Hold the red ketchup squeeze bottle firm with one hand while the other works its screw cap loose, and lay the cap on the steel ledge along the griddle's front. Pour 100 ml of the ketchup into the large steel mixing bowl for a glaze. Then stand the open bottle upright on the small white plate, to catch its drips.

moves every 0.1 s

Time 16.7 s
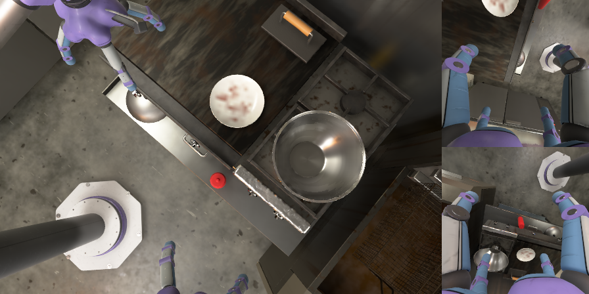C582 R482656195500600500463500593195t500390679i609500679m500609679r391500679 L436668332500600500536500407196t500610679i610500679m500390679r390500679

Rt500501500i499500500m500499500r501500500 Lt500499500i499500500m500501500r501500500
R505504503502498500500t500512500i488500500m500488500r512500500 L499501504500503499500t500488500i488500500m500512500r512500500
R512510508504493499500 L497501512500508497500i488500500m500512500r512500500
R518517512506489498500t500510500i489500500m500489500r511500500 L496503517500513495500t500489500i489500500m500511500r511500500
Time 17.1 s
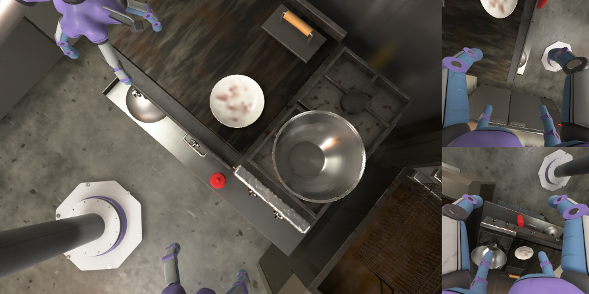C582 R485659197500600504457497590177t500402679i598500679m500598679r402500679 L436668336503600500529499404178t500599679i599500679m500401679r401500679

R522522515508487498500t500506499i490500499m500490499r510500499 L495503517501517495500t500494500i489500500m500511500r511500500
R525524516510486497500t500505500i489500500m500489500r511500500 L497504512502519496500t500495500i489500500m500511500r511500500
R525525515510486496500t500505500i489500500m500489500r511500500 L499503509503519496500t500495500i489500500m500511500r511500500
R523526515511486496500t500507500i488500500m500488500r512500500 L499502507504518496500t500494500i489500500m500511500r511500500
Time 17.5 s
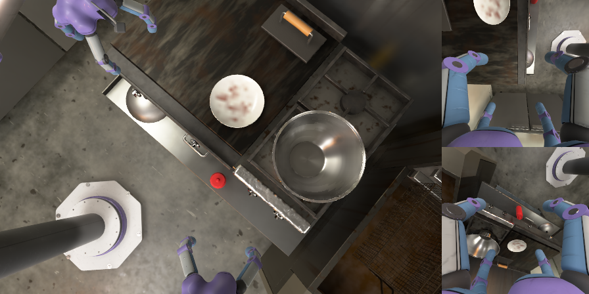C582 R495669204502598517440487579158t500408679i586500679m500586679r414500679 L435670341510599502502501400158t500592679i586500679m500414679r414500679

R522526515511486496500t500508500i496500500m500496500r504500500 L499502505505519497500t500493500i489500500m500511500r511500500
R522527514511486495500t500509500i496500500m500496500r504500500 L500502503505519498500t500492500i489500500m500511500r511500500
R521527513511487495500t500509500i497500500m500497500r503500500 L500502503504519499500t500491500i489500500m500511500r511500500
R519528511511487494500t500500501i493500500m500493500r507500500 L500502503504518499500t500491500i488500500m500512500r512500500
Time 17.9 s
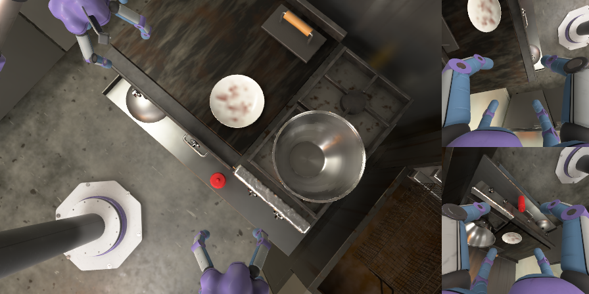C582 R504681210502594533424480562141t500419679i580500679m500580679r420500679 L435670342514599505474508404135t500582679i573500679m500427679r427500679

R518529511512487494500t500508501i479500499m500479499r521500499 L500501503504519499500t500491500i488500500m500512500r512500500
R517530511512488494500t500500499i497500500m500497500r503500500 L500501502504519499500t500491500i488500500m500512500r512500500
R516530510512489493500t500513499i488500499m500488499r512500499 L500501503504519499500t500491500i488500500m500512500r512500500
R515530509512489492500t500499499i511500500m500511500r489500500 L500501503505519500500t500489500i488500500m500512500r512500500
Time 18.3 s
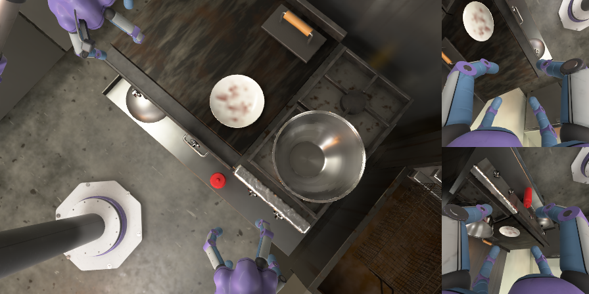C582 R510692214503588547414478546128t500423679i570500679m500570679r430500679 L435671343517598506452514413113t500572679i561500679m500439679r439500679

R513530509512489492500 L500500502505519500500t500488500i495500500m500505500r505500500
R512531509512489492500t500495500 L501500501504518500500t500488500i494500500m500506500r506500500
R512531509512490492500 L500501502504518500500t500488500i496500500m500504500r504500500
R510532508513491491500 L501500502505519500500t500497499i494500499m500506499r506500499
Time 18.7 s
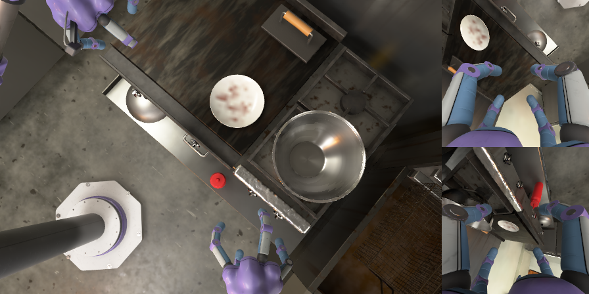C582 R515704219503578563405482527137t500421679i578500679m500578679r422500679 L435671344519598508430519431090t500557679i553500679m500447679r447500679

R509532508513492491500 L500500502505519500500t500489497i481500495m500519495r519500495
R507532507512492490500 L500500502504519500500t500495498i494500498m500506498r506500498
R506532508512493490500 L501500501504519501500t500488497i487500496m500513496r513500496
R504532507512493489500 L501500502505519501500t500501502i510500503m500490503r490500503
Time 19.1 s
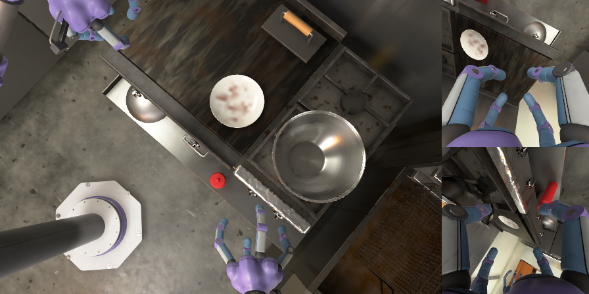C582 R518717222504565576401492512138t500421679i579500679m500579679r421500679 L435671345521597509414523455070t500548677i541500676m500459676r459500676

R502532508513494489500 L500500502505519500500
R500531507512495488500 L500500502504519500500i511500503m500489503r489500503
R498529507512495488500 L500501502504519501500
R495526506512496487500 L500500502505518501500
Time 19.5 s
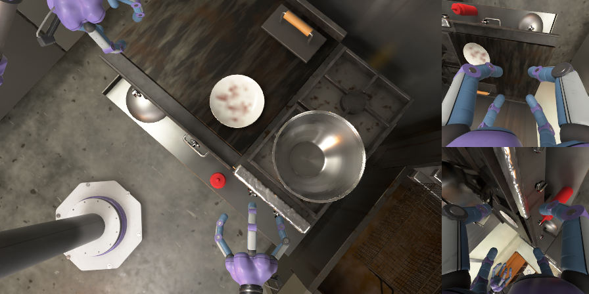C582 R518731226507547588400509502138t500421679i579500679m500579679r421500679 L435671346523597509404524486081t500550679i550500679m500450679r450500679

R493525505511497486500 L500500502505518501500
R490523504510498486500 L500500502505519501500
R488521504510499486500 L500500502504519501500
R486522502510500485500 L501500502504519500500
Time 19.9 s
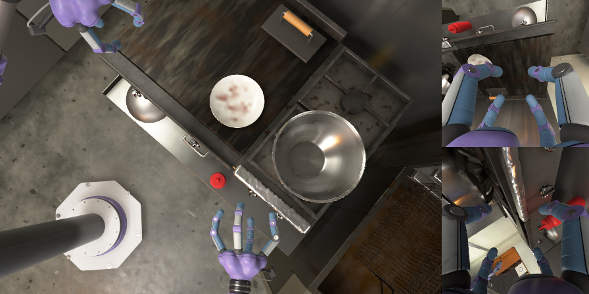C582 R514740228512531594405530503138t500421679i579500679m500579679r421500679 L436671347524597509404523515082t500550679i551500679m500449679r449500679

R483525500509502485500 L500500502505519500500
R479529499508504486500 L500500502505519501500
R475534500508505487500 L500500502505519501500
R473540502507508487500 L500500502505518501500
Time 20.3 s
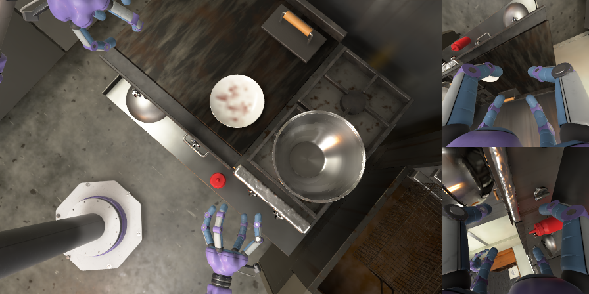C582 R505752228523516596413547513138t500421679i579500679m500579679r421500679 L436671348526596509412520543082t500550679i551500679m500449679r449500679

R473544505505510488500 L500500502504518501500
R473544508504512489500 L500500502504519501500
R473543510503513490500 L500500503505519500500
R473541511501513490500 L500500502505519500500
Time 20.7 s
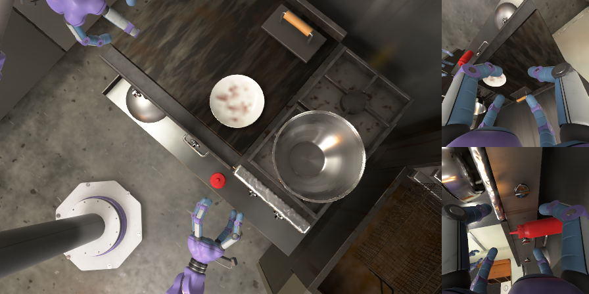C582 R495770231541505591425559531138t500421679i579500679m500579679r421500679 L436671349527596508427515566082t500550679i551500679m500449679r449500679

R473539511500513491500 L500500501505519501500
R473536512499513492500 L500500502505519501500
R473533513498513493500 L500500502505519500500
R475529513497513494500 L500500502504518500500
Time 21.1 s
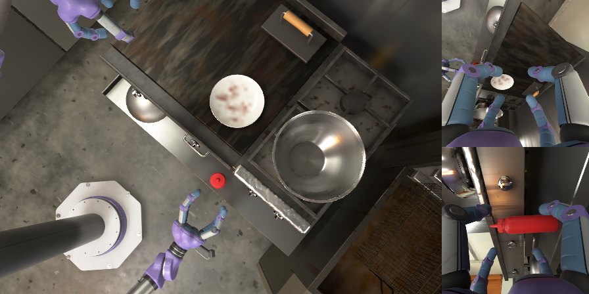C582 R484785236558501581440568543138t500421679i579500679m500579679r421500679 L436671349529596507448509585082t500550679i551500679m500449679r449500679

R478525512497511495500 L500500501504518501500
R485516508498507497500 L500500501504517501500
L499500501504515501500
L499501501503510500500
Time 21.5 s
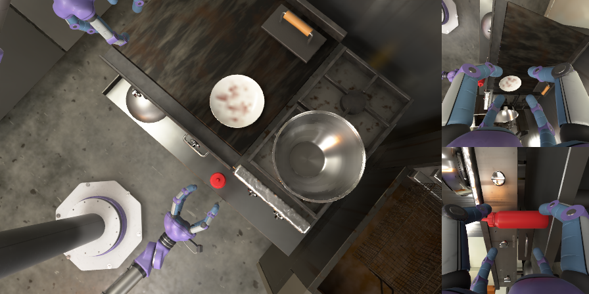C582 R479790238565500576446571546138t500421679i579500679m500579679r421500679 L436671350529596505470504595082t500550679i551500679m500449679r449500679

R500500500 L500500501
L500501501500501500500
hold
L500500500
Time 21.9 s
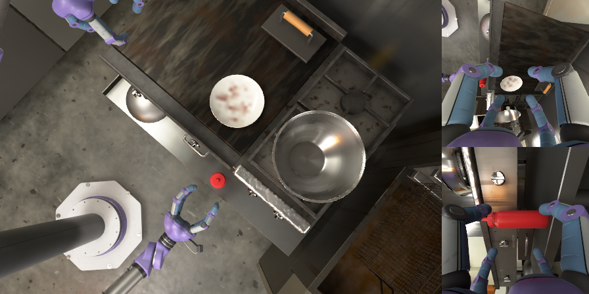C582 R479791238565500576446571546138t500421679i579500679m500579679r421500679 L436671350529596505472503596082t500550679i551500679m500449679r449500679

hold
hold
R508500510t500506500i495500500m500495500r505500500
R516500520
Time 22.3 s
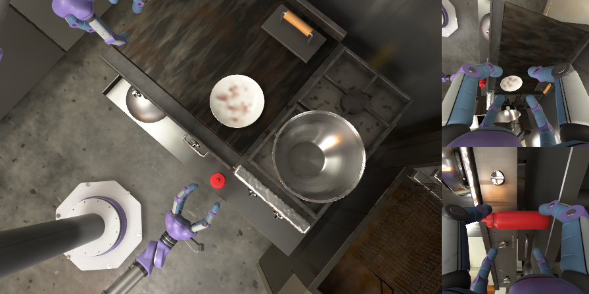C582 R481790241565500576446571546133t500424679i577500679m500577679r423500679 L436671350529596505472503596082t500550679i551500679m500449679r449500679

R520499525i495500500m500495500r505500500
R518500523t500504500i495500500m500495500r505500500
R516500520t500504500i495500500m500495500r505500500
R514500518t500505500i495500500m500495500r505500500
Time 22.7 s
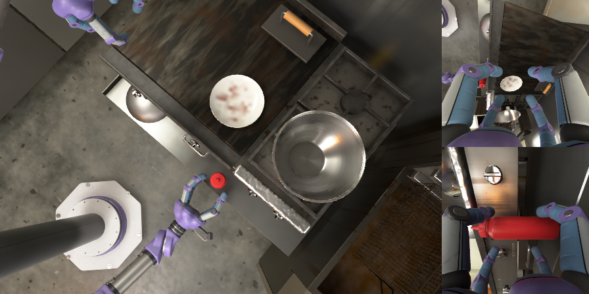C582 R488791250565500576446571546122t500430679i571500679m500571679r429500679 L436671350529596505472503596082t500550679i551500679m500449679r449500679

R511500514t500505500i495500500m500495500r505500500
R508500511t500505500i495500500m500495500r505500500
R505500506t500505500i495500500m500495500r505500500
Rt500505500i495500500m500495500r505500500
